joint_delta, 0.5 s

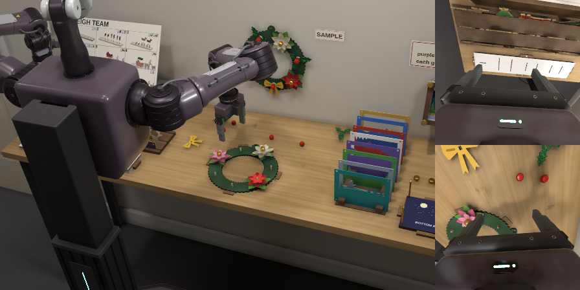R joints 94 35 -115 88 -67 4 67, 514 -190 59, 0 0 -100, 97 -25 0, 110. L joints -4 115 -3 117 -71 19 120, 373 424 209, 0 0 -100, 0 -100 0, 110. Torso joints 764. Base. Camera -967 -913 1242, 70 38 -60, 39 -91 -11

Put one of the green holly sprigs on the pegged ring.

R470278487198496606339500 L502499499501500500500500 B500500500
